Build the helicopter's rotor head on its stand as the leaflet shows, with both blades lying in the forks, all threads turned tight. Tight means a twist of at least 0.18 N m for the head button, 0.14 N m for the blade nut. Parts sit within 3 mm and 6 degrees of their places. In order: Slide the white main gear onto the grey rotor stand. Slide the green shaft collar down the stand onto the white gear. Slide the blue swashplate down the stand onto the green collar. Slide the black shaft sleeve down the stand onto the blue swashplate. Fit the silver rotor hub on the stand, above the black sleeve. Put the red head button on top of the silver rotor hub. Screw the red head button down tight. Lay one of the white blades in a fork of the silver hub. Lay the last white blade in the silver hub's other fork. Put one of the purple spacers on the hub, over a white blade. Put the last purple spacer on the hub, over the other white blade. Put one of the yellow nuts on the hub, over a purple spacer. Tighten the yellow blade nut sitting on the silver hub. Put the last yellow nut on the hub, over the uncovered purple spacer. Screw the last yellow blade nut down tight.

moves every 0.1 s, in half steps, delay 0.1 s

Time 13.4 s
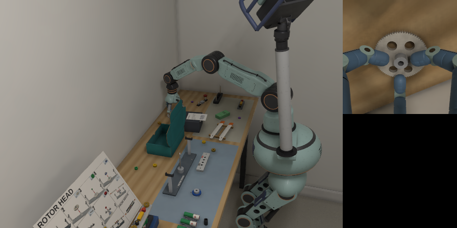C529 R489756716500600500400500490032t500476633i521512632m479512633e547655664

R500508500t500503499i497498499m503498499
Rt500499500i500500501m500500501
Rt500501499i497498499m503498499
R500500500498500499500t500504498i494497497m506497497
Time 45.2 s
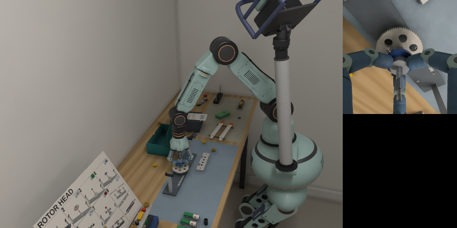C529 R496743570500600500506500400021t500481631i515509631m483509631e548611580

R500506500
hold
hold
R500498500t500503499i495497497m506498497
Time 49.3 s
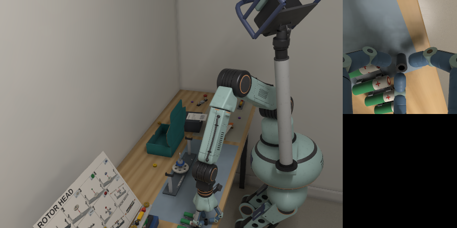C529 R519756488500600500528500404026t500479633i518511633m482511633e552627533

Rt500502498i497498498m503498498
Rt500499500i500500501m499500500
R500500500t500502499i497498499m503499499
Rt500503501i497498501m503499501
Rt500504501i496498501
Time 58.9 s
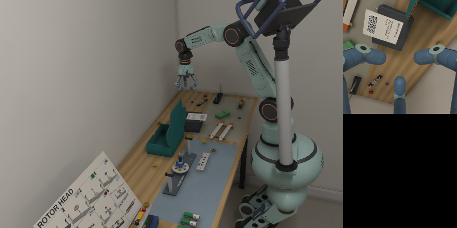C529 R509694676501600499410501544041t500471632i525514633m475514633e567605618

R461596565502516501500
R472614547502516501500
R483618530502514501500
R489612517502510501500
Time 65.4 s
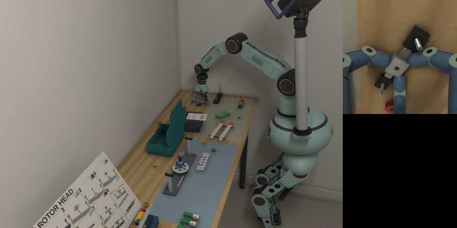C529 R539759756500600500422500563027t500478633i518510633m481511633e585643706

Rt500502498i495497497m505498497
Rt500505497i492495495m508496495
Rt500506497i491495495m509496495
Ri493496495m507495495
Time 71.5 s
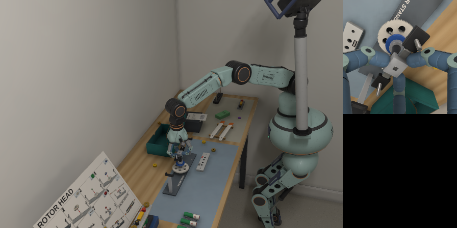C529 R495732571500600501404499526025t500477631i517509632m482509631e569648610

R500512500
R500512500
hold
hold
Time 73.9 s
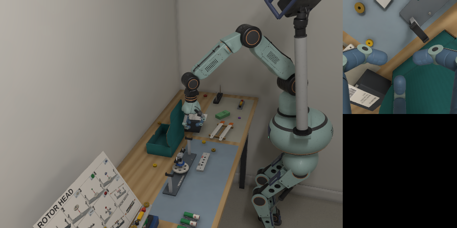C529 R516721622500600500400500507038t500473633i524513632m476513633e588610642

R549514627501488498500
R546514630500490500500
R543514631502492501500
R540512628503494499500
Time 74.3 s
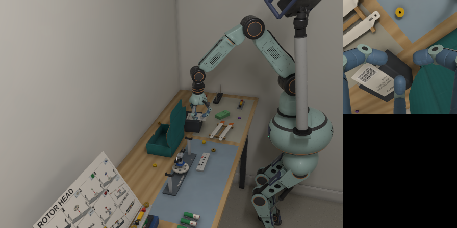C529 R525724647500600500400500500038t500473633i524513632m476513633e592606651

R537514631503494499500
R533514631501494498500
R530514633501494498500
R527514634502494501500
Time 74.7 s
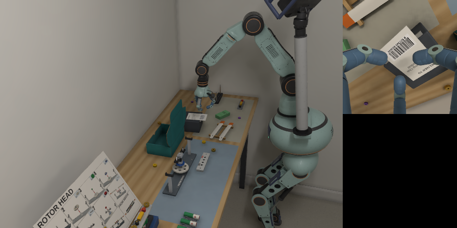C529 R534727679501600499400500494038t500473633i524513632m476513633e595606665

R524514637502496501500
R520514637503494499500
R518516637503492499500
R515516638502492501500
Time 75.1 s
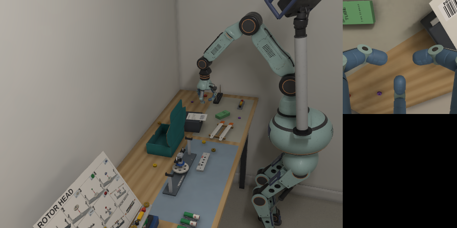C529 R539729705500600500400500491038t500473633i524513632m476513633e595609674

R513516639502492501500
R511516638500490500500
R509518638500488500500
R509520638502488501500
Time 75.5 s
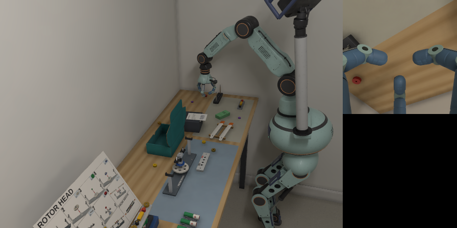C529 R542733735500600499401500484038t500473633i524513632m476513633e593618690

R509522633503490499500
R509526625503492499500
R508528612502492501500
R507530592502494501500
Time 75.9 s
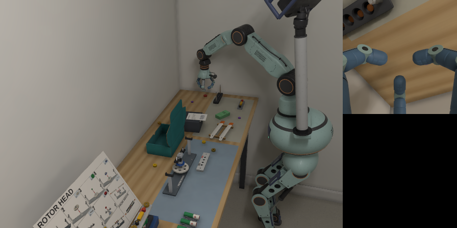C529 R544737764501600499403501476038t500473633i524513632m476513633e592633706

R505530568502496501500
R503526539
R499522519502498501500
R497512508
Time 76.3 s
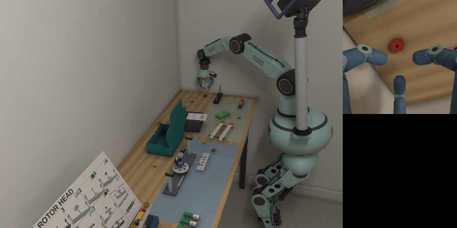C529 R546743780501600499404501473038t500473633i524513632m476513633e592648715

hold
hold
hold
hold
R503510499
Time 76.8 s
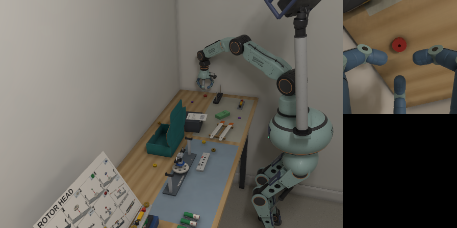C529 R545745781501600500404501472038t500473633i524513632m476513633e592649716

R505522498
R507538498
R507548498501500503500
R503548499
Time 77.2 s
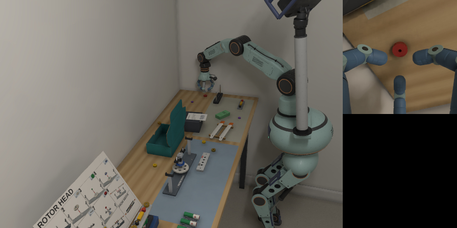C529 R546750781501600500404501472038t500473633i524513632m476513633e592651717

R501540498i499500500
R500528500t500503499i497499499m503498499
R500516500t500503500i497499500m503499500
R500506500t500502499i498499499m503499499
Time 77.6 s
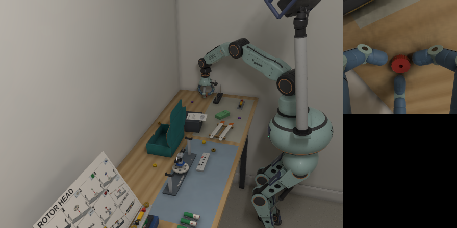C529 R547758780500600500404500472037t500474633i523513632m477513633e591655718

Rt500499500i500500501m500501500
Rt500501499i498498499m503498499
Rt500503501i497498501m503498501
Rt500504500i496498500
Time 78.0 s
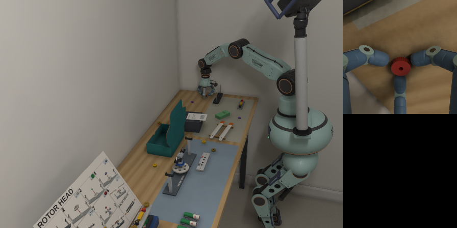C529 R547759780500600500404500472031t500476632i521512632m480512632e591655718

Rt500504501i496498501m504498501
Rt500504500i496498500m504497500
Ri496497500m505497500
Rt500499499i499499499m501499499
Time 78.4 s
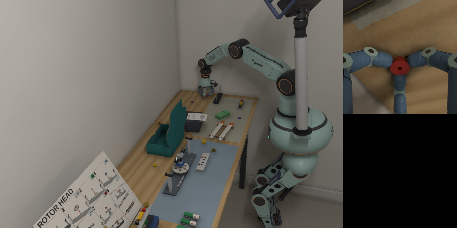C529 R547759780500600500404500472023t500480633i517510633m483510633e591655718

Rt500501498i496498497m504498497
Rt500504497i493497495m506497495
Rt500505497m507496495
Ri493497496
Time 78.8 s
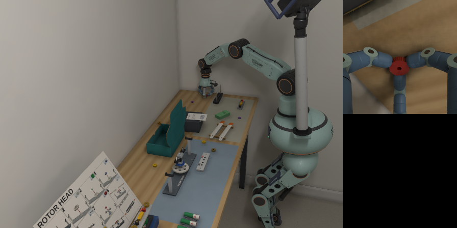C529 R547759780500600500404500472021t500480632i516509632m484509632e591655718

Rt500504498
hold
hold
R500492500
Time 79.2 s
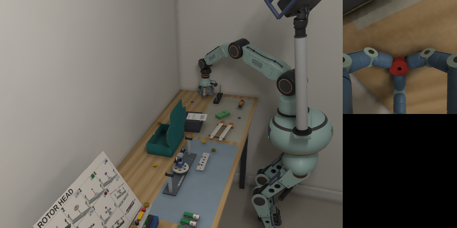C529 R547759780500600500404500472021t500481632i516509632m484509632e591655718

R500480500
R501460496500498500500
R502444488500496500500
R502432465500492500500
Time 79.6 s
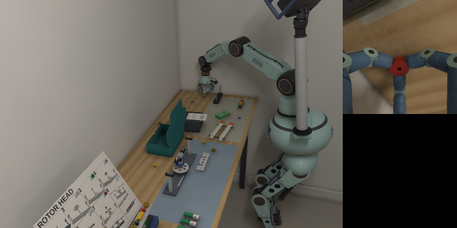C529 R547753780499600501404500471021t500481632i516509632m484509632e591652717

R505428436498488499500
R509434407498482499500
R511442383500476500500
R512456370501472498500
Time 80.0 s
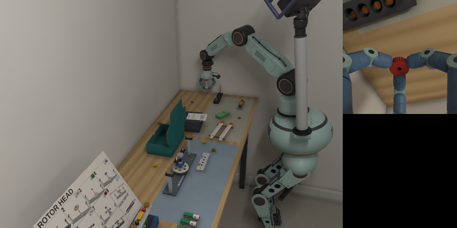C529 R548738764499600501408499460021t500481632i516509632m484509632e594633707

R512466364499468497500
R512476364498466499500
R513480362498462499500i494496496
R511484359498458499500
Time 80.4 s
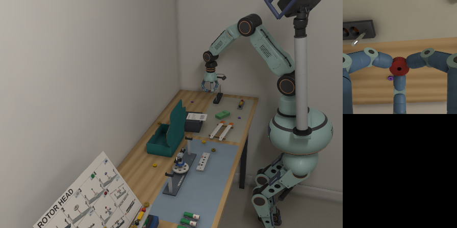C529 R551732735499600501420500440021t500481632i516509632m484509632e598614690

R511486361499454497500
R506488363497448497500
R499488365496444499500
R491488362498440499500
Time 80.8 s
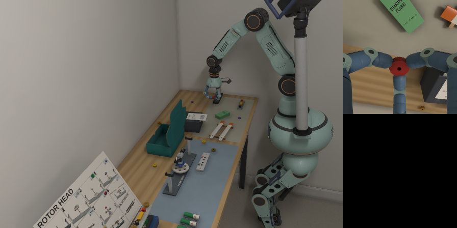C529 R553729705500600501447501415021t500481632i516509632m484509632e603604674

R487490363498438499500
R480490365498434499500
R473488366498432499500
R467488369498434499500
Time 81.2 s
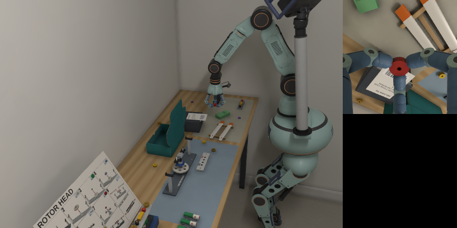C529 R550726676500600501491501400021t500481632i516508632m484509632e606599662

R461488368497434501500
R454490370496436500500
R447490372496438499500
R440490373498442499500
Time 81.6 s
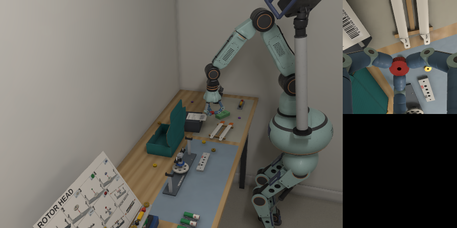C529 R542724647500600500539500408021t500481632i516508632m484509632e604599652

R435490376497448501500
R428490378497452501500
R425490381497456501500
R424492382498460499500
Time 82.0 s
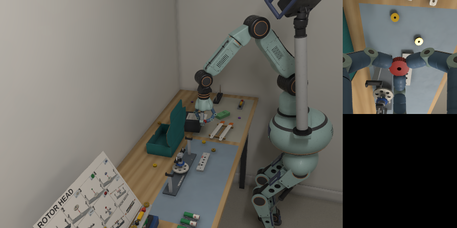C529 R528721621500600500571500429021t500481632i516508632m484509632e595604642

R422494382498464499500
R420496381499468502500
R423498384499472502500
R429502391497476501500
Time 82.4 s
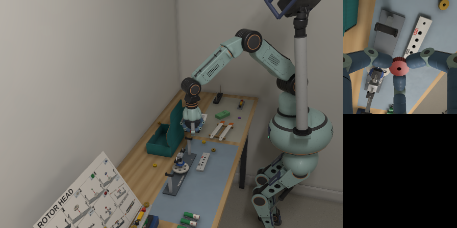C529 R512719595501600501587500450021t500481632i516508632m484509632e583616629

R434506401497480501500
R445512418499484502500
R458518440499490502500
R475518463
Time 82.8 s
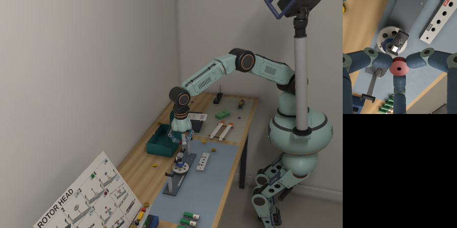C529 R499721575501600501593499463021t500481632i516508632m484509632e573635615

R487518483497498501500
R496512494
hold
R498500499499500502500
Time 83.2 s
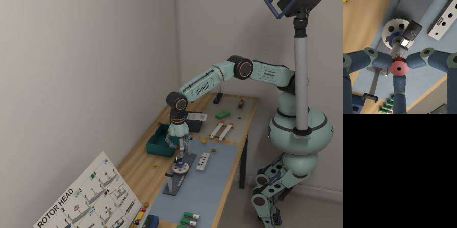C529 R497724571501600500593499464021t500481632i516508632m484509632e571643612

hold
hold
hold
R500504500
R500508500
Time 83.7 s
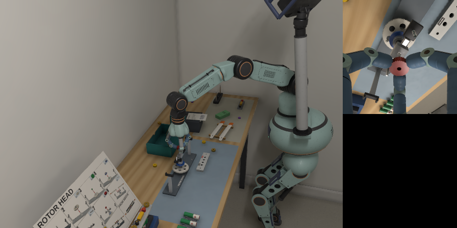C529 R496724571500600500593500464021t500481632i516508632m484509632e571643612

R501512498
R501512498
R500512500i495496497
R500510500
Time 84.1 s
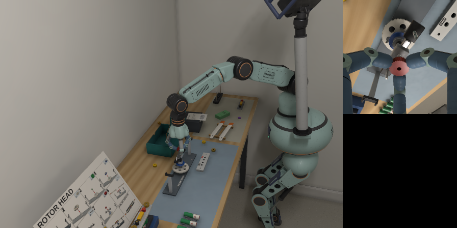C529 R496726571500600500593500464021t500481632i516508632m484509632e571643611

R500508500
R500508500
R500506500
R500506500
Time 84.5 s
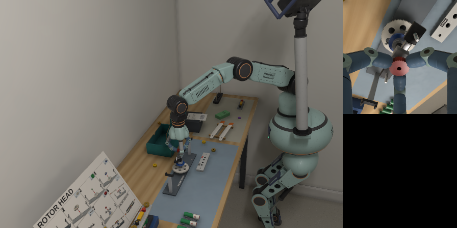C529 R496728571500600500593500464021t500481632i516508632m485509632e570644611

R500506500
R500506500
R500506500
R500506500
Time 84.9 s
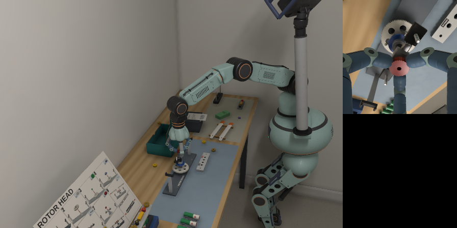C529 R496729570500600500593500464021t500481632i516508632m485509632e570645611

R500506500
hold
R499502502
R500500500i494498497
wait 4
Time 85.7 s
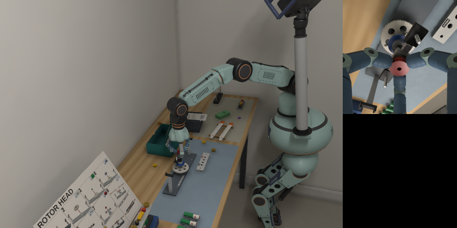C529 R496730570500600500593500464021t500481632i516508632m485509632e570645611

hold
R499500502t500502499i497498498m503498498
R499498502501500498500t500501500i499500500m501500500
R499496502t500498500i502501500m499501500
R498494499t500501500i499500500m501500499
R498492499t500503499i496498498m504497498
R498492499500508500500t500505499i494497497m506496497
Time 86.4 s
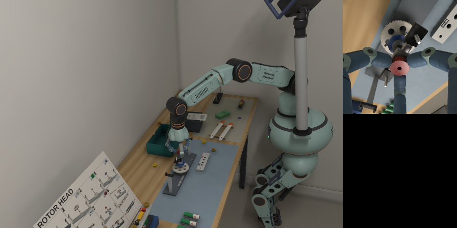C529 R496730570501600500593499464024t500480632i517509632m483510633e570646611

R497494501502546501500t500503499i495498498m505497498
R500498500502590501500i495498497m505497497
R500502500500608500500
R500502500500614500500t500502499i494498497
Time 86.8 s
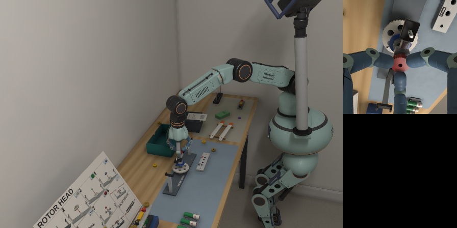C529 R496728570500600500576500435020t500482632i516508632m485509632e570646611

R500502500500614500500i493498497m505497497
R500502500500614500500t500503498i493497496m506496496
R500502500501616498500i492497496
R500502500501612498500m507496496
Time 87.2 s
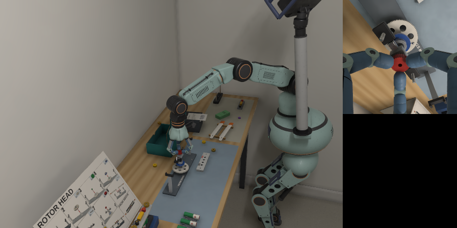C529 R496728571500600500500500400020t500482631i516508632m485509632e570645611

R500502500500614500500
R500502500502614501500
R500502500501614498500
R498502499500612500500
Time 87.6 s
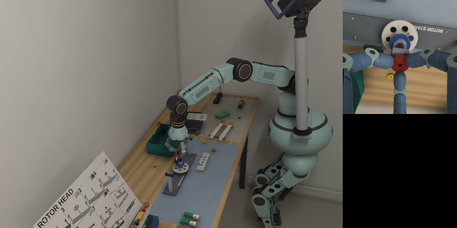C529 R496728571500600500425500434020t500482631i516508632m485509632e570645611

R500502500500612500500
R500502500500612500500
R500502500501612498500
R500502500503614499500
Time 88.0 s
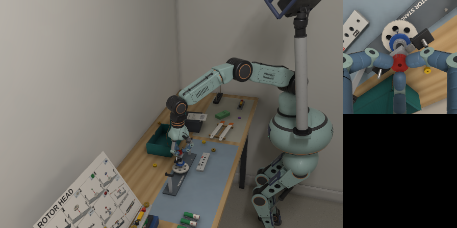C529 R496728571500600500401500513020t500482631i516508632m485508632e570645611

R500504500502614501500
R500504500500612500500
R498504499500612500500
R498504499502614501500
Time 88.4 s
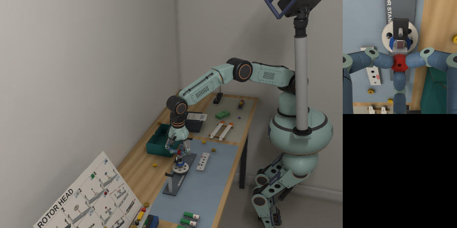C529 R496728571500600500445500583020t500482631i516508632m485508632e570645611

R498504499502612501500
R498504499500612500500
R498504499500614500500
R498504499500606500500t500503499i495498497m506498497
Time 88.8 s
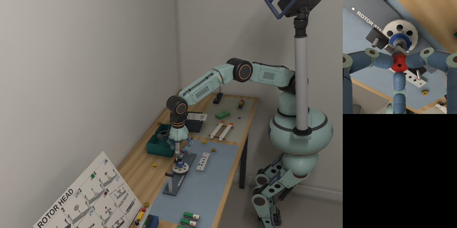C529 R496728571500600500527500596020t500482631i516508632m484508632e570645611

R498504499500572500500t500501499i498499499m502499499
Rt500499500i501500500m499500500
R498504499500462500500t500496500i503502500m497501500
R500502500500406500500t500495500i504502500m496502500
